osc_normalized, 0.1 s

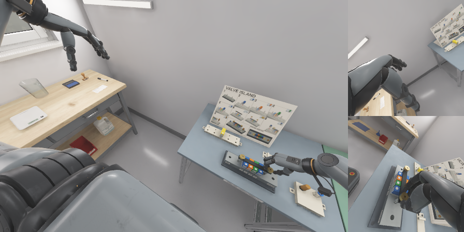R 538 -280 110, -1 -1 -100, 29 96 -1, 19, tips 15 29 123, 25 67 125, 6 63 124, -13 40 60. L 329 508 553, 0 0 -100, -100 0 0, 96, tips 17 13 122, 29 -106 123, 6 -107 125, -18 -107 121. Base. Camera 118 40 720, 58 35 -73, 51 -86 0

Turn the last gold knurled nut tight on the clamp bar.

[0.003, 0.000, -0.004, 0.000, -0.002, 0.248, 0.56, 0.000, 0.000, 0.000, 0.000, 0.006, -0.002, 0.000, 0.007, -0.002, 0.000, 0.000, 0.000, 0.000, 0.000, 0.000, 0.000, 0.000, 0.000, -1.00, 0.000, 0.000, 0.000, 0.000, 0.000, 0.000, 0.000, 0.000, 0.000, 0.000, 0.000, 0.000, 0.000, 0.000, 0.000]
